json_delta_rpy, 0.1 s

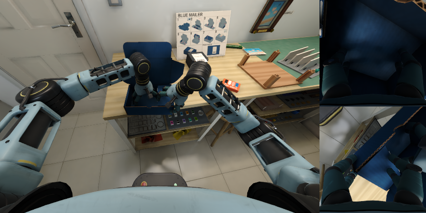R 449 -37 865, 27 35 -90, 53 73 44, 68, tips 19 -42 131, 19 42 131, -19 42 131, -19 -42 131. L 504 77 815, 0 0 -100, -45 89 0, 112, tips 18 64 131, 19 -64 131, -19 -64 131, -19 64 131. Base. Head 0 53. Camera 124 0 1264, 60 0 -80, 0 -100 0

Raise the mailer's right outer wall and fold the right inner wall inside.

{"right": {"position": {"x": -0.4, "y": -0.8, "z": -1.2}, "rotation": {"roll": -0.5, "pitch": 0.5, "yaw": 0.0}, "grip": 0.60, "index": {"index_x": 0.0, "index_y": -1.4, "index_z": -0.3}}, "left": {"grip": 0.87}}
